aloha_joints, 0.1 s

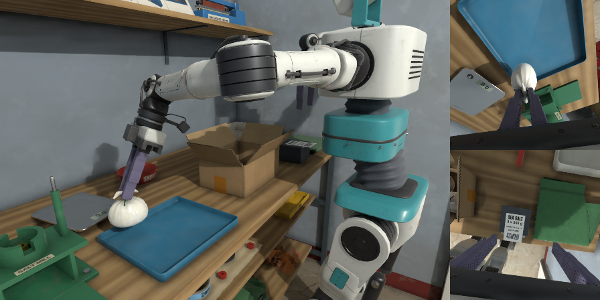R joints 138 55 -125 123 -65 82 51, 360 -241 243, 1 0 -100, 13 -99 0, 128. L joints 110 90 -117 103 62 -83 93, 388 613 124, 10 42 -90, -97 23 0, 16. Torso joints 395. Base. Camera -202 899 400, 65 -71 -28, -74 -67 -3
[1.918, 1.575, -2.049, 1.800, 1.089, -1.454, 1.616, 0.13, 2.408, 0.960, -2.180, 2.151, -1.138, 1.431, 0.883, 1.00, 0.395, 0.000, 0.000, 0.000]

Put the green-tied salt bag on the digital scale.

[1.897, 1.524, -2.033, 1.718, 1.114, -1.359, 1.448, 0.00, 2.408, 0.962, -2.180, 2.152, -1.139, 1.432, 0.882, 1.00, 0.395, 0.000, 0.000, 0.000]
